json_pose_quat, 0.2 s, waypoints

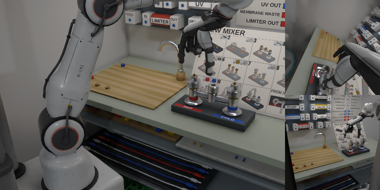R 570 -51 184, -2 4 -100, 11 99 4, 79, tips 22 -1 177, 21 135 178, 9 62 106, -14 57 94, -30 55 85. Base. Camera -274 -738 587, 59 68 -43, 74 -67 -4
{"arm": {"position": [0.570, -0.051, 0.184], "rotation": [0.011, -0.056, -0.998, -0.018], "gripper": 0.079, "thumb": [0.022, -0.001, 0.177], "index": [0.021, 0.135, 0.178], "middle": [0.009, 0.062, 0.106], "ring": [-0.014, 0.057, 0.094], "little": [-0.030, 0.055, 0.085]}, "base": [0.000, 0.000, 0.000]}

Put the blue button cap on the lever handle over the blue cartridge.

{"arm": {"position": [0.574, -0.027, 0.184], "rotation": [0.010, -0.074, -0.997, -0.016], "gripper": 0.066, "thumb": [0.022, 0.010, 0.177], "index": [0.021, 0.124, 0.178], "little": [-0.030, 0.056, 0.084]}}
